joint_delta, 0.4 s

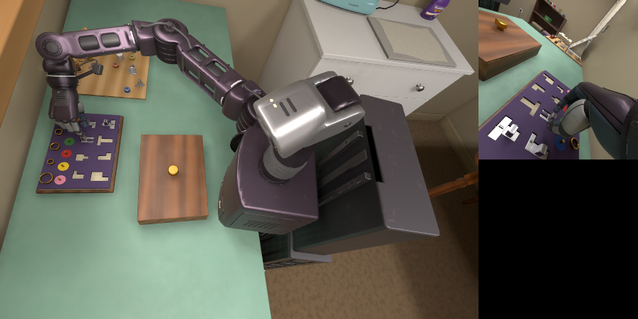R joints 91 42 -96 70 136 -78 -76, 517 -142 855, -11 9 -99, -15 98 11, 8, tips 13 24 104, 13 54 106, 6 37 59, -8 35 52, -18 34 47. Torso joints 525. Base. Camera 195 201 1490, -16 -47 -87, -97 -9 23

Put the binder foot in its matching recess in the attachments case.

R547670479606463531534501t500500500i500500500m500500503r500500502l500499502 T502 B500500500
